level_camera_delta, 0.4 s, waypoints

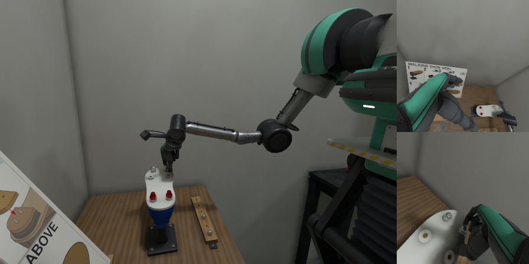R -115 326 695, 1 100 0, -37 0 93, 14, tips 17 26 106, 17 67 108, 7 44 70, -10 40 61, -21 39 56. L -37 -152 229, -13 68 72, 85 -29 43, 96, tips 15 12 123, 21 -106 124, 4 -106 125, -13 -107 122, -28 -104 102. Base. Camera 494, 1 24 97, 100 -2 0

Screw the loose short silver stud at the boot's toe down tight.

R498500502499401500498t500501500i500499500m499500504r500500505l500500504 L499501500500500500500 B500500500
